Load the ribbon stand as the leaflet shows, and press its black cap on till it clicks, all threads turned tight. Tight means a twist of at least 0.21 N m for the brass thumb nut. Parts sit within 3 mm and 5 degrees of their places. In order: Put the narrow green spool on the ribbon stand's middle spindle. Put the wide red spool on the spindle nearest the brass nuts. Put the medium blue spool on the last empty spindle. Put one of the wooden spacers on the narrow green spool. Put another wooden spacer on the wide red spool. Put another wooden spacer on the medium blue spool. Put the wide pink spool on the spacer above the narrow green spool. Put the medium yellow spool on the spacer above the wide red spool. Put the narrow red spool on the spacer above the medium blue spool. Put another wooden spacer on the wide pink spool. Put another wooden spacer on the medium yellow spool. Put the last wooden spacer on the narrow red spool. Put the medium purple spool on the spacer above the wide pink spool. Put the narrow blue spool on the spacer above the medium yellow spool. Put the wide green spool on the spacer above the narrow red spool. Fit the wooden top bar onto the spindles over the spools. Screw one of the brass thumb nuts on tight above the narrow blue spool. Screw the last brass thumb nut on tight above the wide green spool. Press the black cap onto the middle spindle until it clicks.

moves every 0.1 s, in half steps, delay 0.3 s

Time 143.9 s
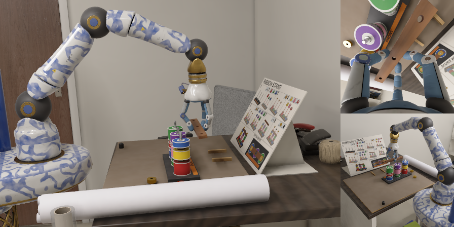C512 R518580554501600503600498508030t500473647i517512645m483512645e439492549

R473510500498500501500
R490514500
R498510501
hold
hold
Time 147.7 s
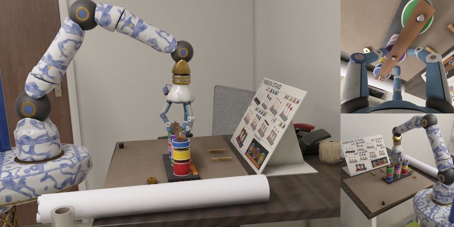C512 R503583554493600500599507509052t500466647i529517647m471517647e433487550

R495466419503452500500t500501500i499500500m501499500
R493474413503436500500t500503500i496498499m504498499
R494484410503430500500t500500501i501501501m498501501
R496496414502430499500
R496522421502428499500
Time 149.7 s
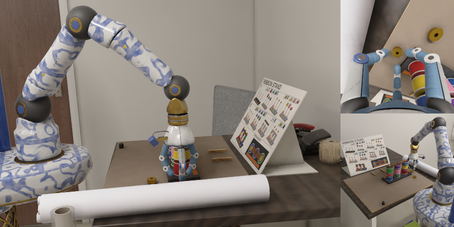C512 R501606512500600501490499600044t500470647i525515647m474515647e437494523

R501526502
R500530500t500503500i498498500m502499500
R500526500t500502499i498499499m502499499
R500518500t500506498i494496498m507496498
R500508500499502498500t500505500i497498500m504498500
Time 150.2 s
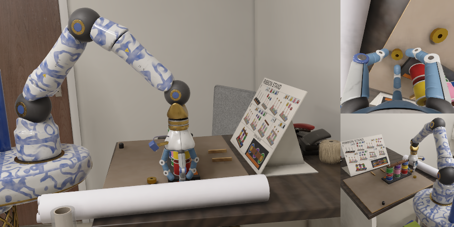C512 R501611512500600501490499600044t500470647i525515647m474515647e438496523

Rt500509501i493496501m507496501
R500498500500500500500t500500501i500500501m501500500
Rt500504499i493496498m507496498
Rt500506496i491495495m509494495
R500498500t500507497i491495496m509495496
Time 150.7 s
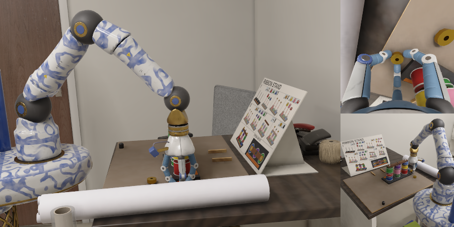C512 R501614512501600500491500600029t500478647i520511647m480511647e440498522

R500486500t500507498i491495497
R500468500t500506498
R500442503m508496497
R499420506i492495496
R500406510
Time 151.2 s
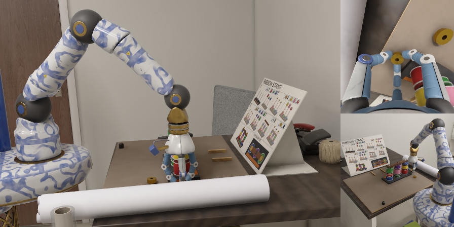C512 R501612512500600500491500600025t500480646i518510646m482510645e439497522

R502404516500506500500
R503408525500524500500
R503412538501542502500
R502426550501554502500
R505442561501558502500
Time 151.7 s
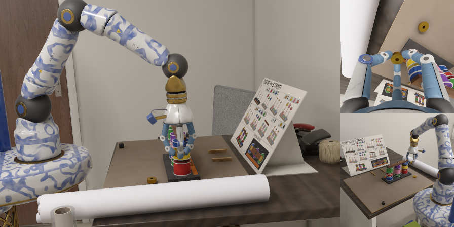C512 R502588515501600500496500600025t500480646i518510646m482510646e430489527

R507464560501546502500
R505488551500528500500
R503506530500514500500
R499514513
hold
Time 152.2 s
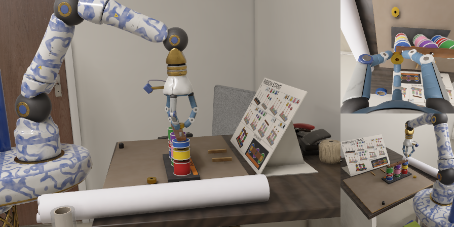C512 R503573530501600501540499592025t500480646i518510646m482510646e425483536

hold
R500500500
hold
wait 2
R503508500498500501500
R504518502
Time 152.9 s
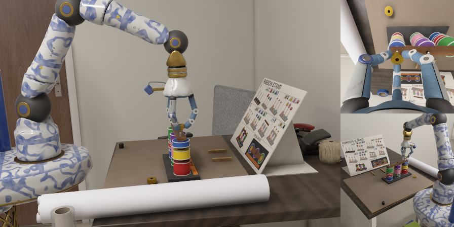C512 R503575533500600501543499590025t500480646i518510646m482510646e426483538

R503520500498500501500
R500516500
R500512500
R502508499
hold
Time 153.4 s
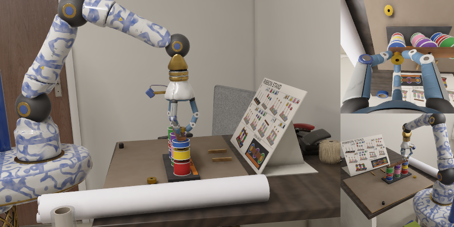C512 R503578533500600499543501590025t500480646i518510646m482510646e428485538

hold
R502500499499544498500
R500500500499590498500
R501500502499606498500i490497496
R500500500499606498500
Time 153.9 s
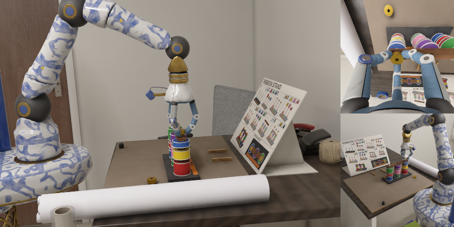C512 R503579533500600499555501584025t500479646i519509646m484510645e428485538

R500500500499606498500
R501500502499606498500
R501502502499606498500
R501502502500606497500
R500500500500606497500
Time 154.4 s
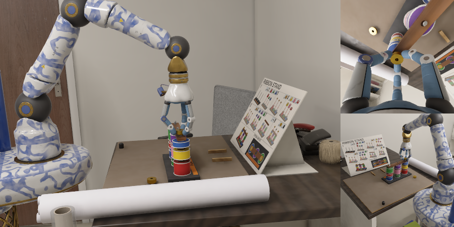C512 R503579533500600499600500507025t500479646i518509645m483510645e429485543

R500500500500606500500i492498497m508495496
R501502502500606500500e506502511
R501502502499606498500
R500500500499606498500
R501500502499606498500
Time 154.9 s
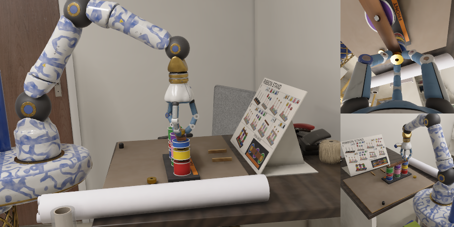C512 R503579533499600499558500419025t500479646i517510645m482510646e429485547

R501502502499606498500
R501502502499608498500i493495497m509495496
R500500500499606498500
R500500500499606498500t500504499i494496498m507496497
R501502502499606498500t500501499i498499499m502498499
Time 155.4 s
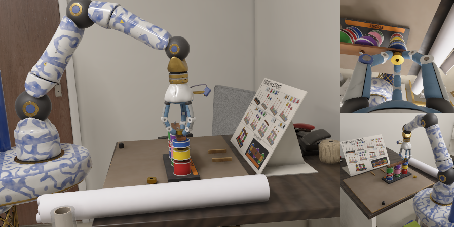C512 R503579533500600499461499408025t500480646i517511645m482510646e430485552

R503502500499590498500t500499500i500501500m499500500
R500502500500514500500m498500500
R500500500501434502500t500498500i501501500m498500500
R500500500501398502500t500497500i501501499m498501500
R500498500500390500500t500498500
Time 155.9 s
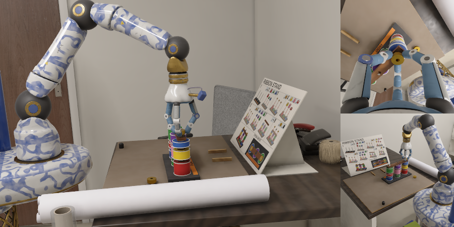C512 R503579533500600499406500466027t500479646i519512646m481511646e431487557

R500498500500392500500
R500500497501392502500t500499500i501500500m499500500
R500500497501390502500t500498500i502500501
R500498500501392502500m499500500
R498498501501392502500t500498501m499501501
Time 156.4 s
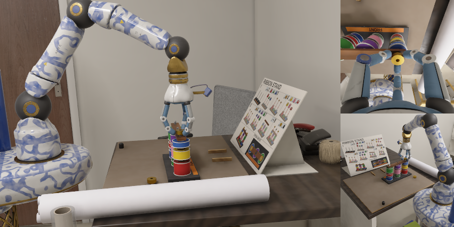C512 R503579533500600499480499402031t500476646i520512645m479512646e430485552

R500500500501392502500i501501501
R500500500501392502500
R500500500501392502500
R499500498501392502500
R499498498501392502500
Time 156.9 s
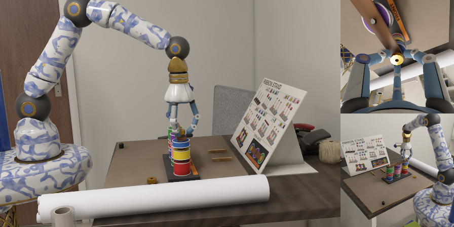C512 R503579533500600499567500426035t500474647i522513647m478513647e429485547

R500498500501392502500
R500500500501392502500
R500500500501392502500
R500498500501392502500
R500498500501390502500
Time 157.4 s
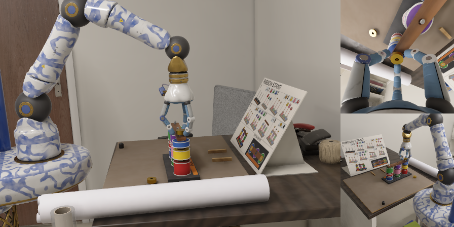C512 R503579533500600499595501531036t500474647i522513647m478513647e429484542

R500500500501390502500
R500500500500392500500e497502475
R500500500500392500500t500503500i497498500m503498500
R500500500501392502500t500502499i497498499m503498499
R500500500500400503500t500506498i493496497m507496497
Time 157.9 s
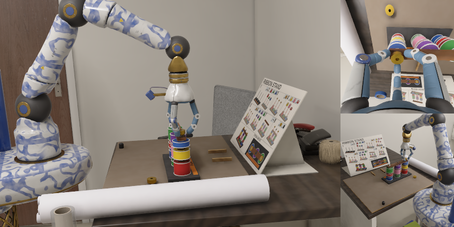C512 R503579533500600499520501598036t500474647i522513647m478513647e428485536

R500500500500438500500t500504500i497498500m503498500
Rt500502500i497498499m503498499
R500498500500498500500t500504498i493495497m506497497
Rm507496496
R502500499500508500500t500506498i492494497m508496497
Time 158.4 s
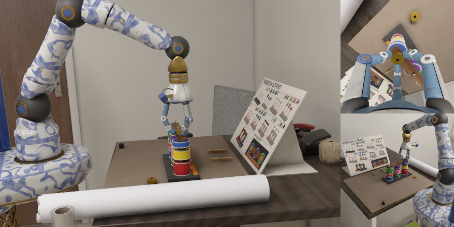C512 R503579533500600499453501588027t500479646i519512646m482510646e427485532

R502498499500546500500t500504499i494495497m505498498
R500498500499588498500
R500500500499606498500t500504499i491496497m506496498
R500500500499608498500t500505498i490496496m506495497
R500500500499608498500t500506498i489496496m507494497
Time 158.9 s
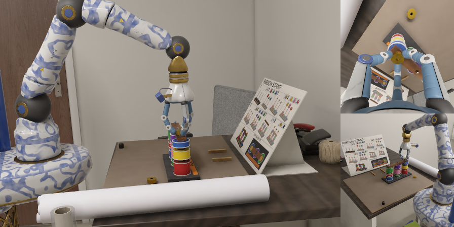C512 R503579533500600499486501599025t500479646i519510646m483511645e428485534

R500500500499608498500
R500500500500608497500
R500500500500608497500
R500500500499608498500
R500500500499610498500
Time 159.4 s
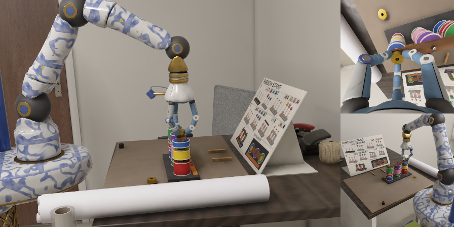C512 R503579533500600499572501569025t500479646i518510646m483509646e428485539

R500500500499608498500
R500500500500608500500
R500500500499610498500
R500500500499610498500
R500500500499608498500
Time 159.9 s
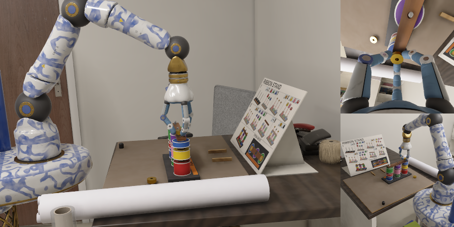C512 R503579533500600499596500473024t500479646i517510646m483509646e429484544

R501500502499608498500
R501500502499608498500
R500500500499608498500
R500500500499608498500
R500500500499608498500i492495496m509495495
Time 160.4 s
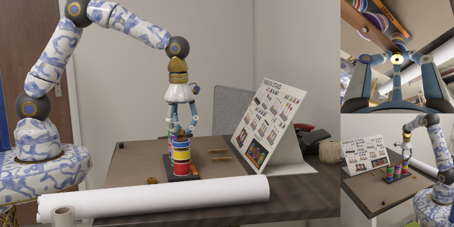C512 R503579533499600499524499403025t500479646i517511646m482509646e430485549

R501500502499608498500
R501500502499608498500t500505498i494497497m507496497
R500500500499610498500t500501499i497499499m502498499
R500500500499594498500t500499500i499500500m499500500
R502500499498516501500t500498500i501500500m498500500
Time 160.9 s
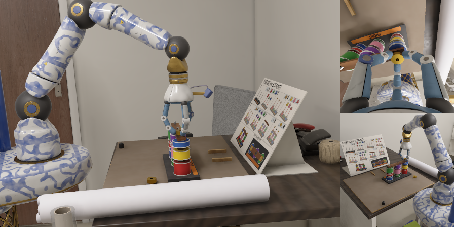C512 R503579533500600499429499430025t500480646i517511646m482510646e431486554

R500500500500434503500t500498500i501501500m498500500
R500500500501398502500t500497500i502501499m498501500
R500498500503390500500t500497500i502501499m498502500
R500498500500390500500t500498500i502501500
R500500500500392500500
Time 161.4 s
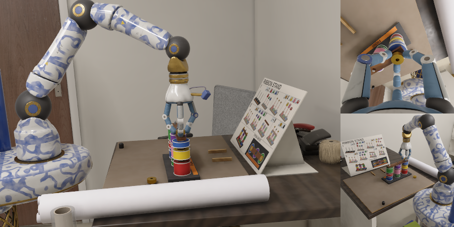C512 R503579533499600499426499433030t500477646i519512646m480511646e431486556

R499500498501392502500i502500500m499501500
R499498498501392502500t500499500i502500500
R500498500501392502500
R500500500501392502500
R500500500501392502500
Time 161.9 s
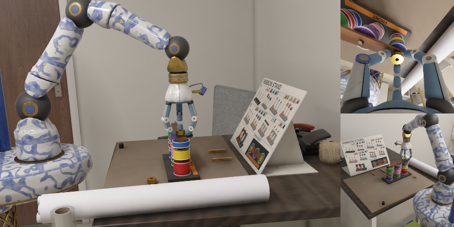C512 R503579533500600499521499402035t500475646i522513646m478513646e429485550

R500500500501390502500e497500475
R500498500501392502500
R500498500501392502500
R500500500501392502500
R500500500501392502500
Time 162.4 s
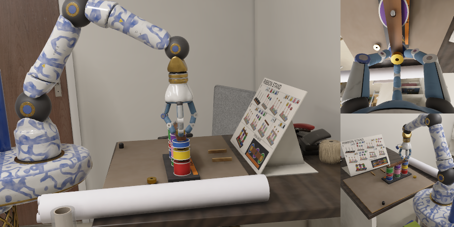C512 R503579533500600499592500460036t500474646i523513646m478513646e429485545

R500500500501392502500
R500500500501392502500
R500498500500390503500
R500498500501392502500
R500500500501392502500
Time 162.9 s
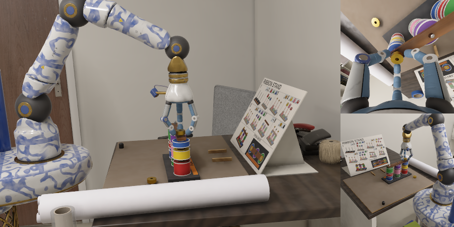C512 R503579533500600499581501559036t500474646i523513646m478513646e428485540

R499500498500392500500t500501500i499499500m502499500
R500500500501392502500t500504500i497498500m504498500
R500500500501398502500
R500500500500438500500i497498500m503498500
R500500500500480500500m502499499
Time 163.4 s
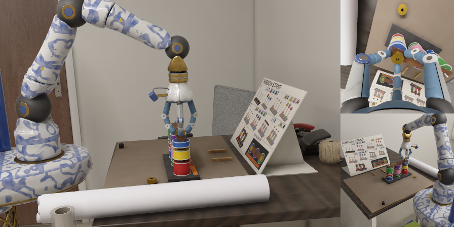C512 R503579533500600499479501598033t500475646i522512646m479512646e428485534

Rt500503499i494497498m506497498
Rt500504498m507497497
R500498500500508500500t500502499i496498498m505498498
R500498500499546498500t500502499i495497498m505497498
R499500498499588498500t500503499
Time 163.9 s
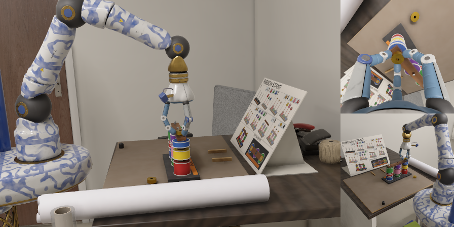C512 R503579533500600499453500588027t500479646i519511646m482510646e428485533

R500500500499606498500i494497497m505495497
R500500500499608498500t500504499i493498497m506494497
R500498500500608497500i492498497m507494497
R500498500500608497500t500505498
R499500498500608500500
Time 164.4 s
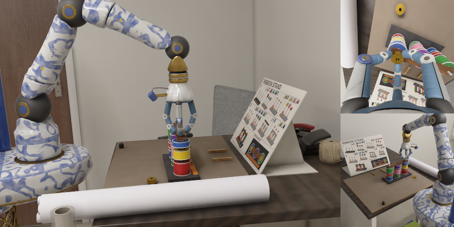C512 R503579533500600499518501598025t500479645i519509646m483511646e428485536

R500500500500610500500m507494496
R500500500499610498500
R500498500499608498500
R500498500499608498500
R500500500499608498500
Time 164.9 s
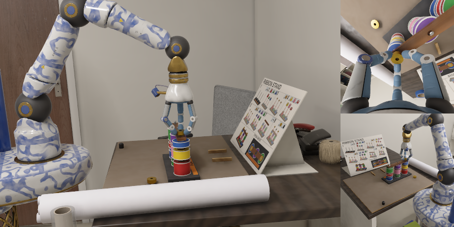C512 R503579533500600499594501534025t500479645i518510646m483510646e428485541

R500500500499608498500
R500500500499610498500
R500500500499608498500e500500510
R500500500499608498500
R500498500499608498500
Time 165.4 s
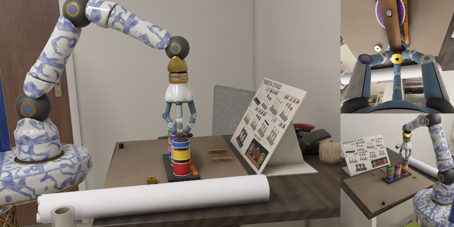C512 R503579533500600499577500436025t500479645i518510645m483510646e429485546

R500498500499608498500
R500500500499608498500i493499497m507493496
R500500500499608498500
R500500500499608498500
R500500500499610498500t500503499i495499498m506495497
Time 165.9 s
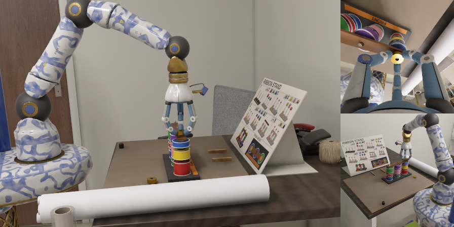C512 R503579533500600499483499401025t500479645i518510645m482510646e430485550

R500500500499610498500t500501500i498499500m502498499
R500500500499594498500t500499500i501500500m500501500
R500498500500514500500t500499500i501500500m499501500
R500500500500432503500t500498500i502501500m498501500
R500500500500398503500
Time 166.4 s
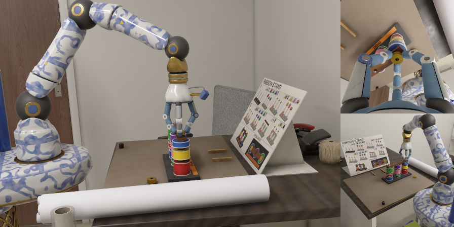C512 R503579533500600499407500464026t500479646i518511646m482510646e431486556

R500500500501392502500
R499498498503392500500t500499500i501501500m498501500
R499498498503390500500t500498500i502501500
R500500500500392500500t500498501
R500500500500392500500i502501501
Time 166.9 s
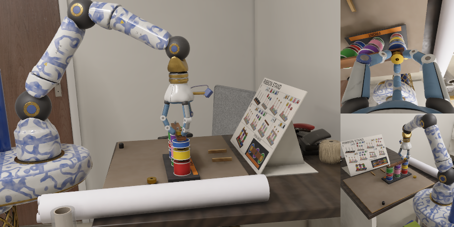C512 R503579533499600499460499409031t500477646i520512646m480512646e430486552

R500500500501392502500
R500498500501392502500m499501500
R500498500501392502500
R500500500501392502500
R500500500501392502500
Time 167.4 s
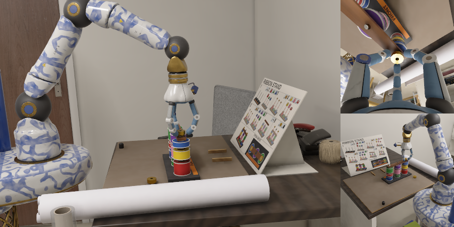C512 R503579533500600499550499414035t500475647i522513647m478512646e429485548

R500500500501392502500
R499500498501392502500
R499498498501390502500
R500498500501392502500t500499500
R500500500501392502500
